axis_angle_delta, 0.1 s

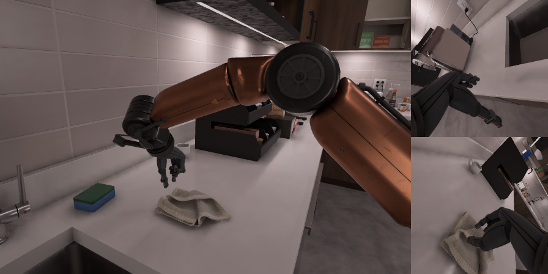R 337 -637 83, -1 0 -100, -68 -73 0, 12, tips 13 22 105, 13 57 105, 6 37 62, -8 34 55. L 537 51 121, 0 0 -100, -100 0 0, 81, tips 13 10 103, 18 -89 104, 3 -89 105, -11 -90 102. Camera 417 -61 372, -28 -92 -28, -96 28 3

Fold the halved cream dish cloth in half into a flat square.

right position: -2.4 0.8 2.5; rotation: 0.00 0.00 1.00 3.0; gripper: 1.3; thumb: 0.0 -0.1 0.0; index: 0.0 0.0 0.0; middle: 0.0 0.0 0.1; ring: 0.0 0.0 0.0
left position: 0.0 0.0 0.0
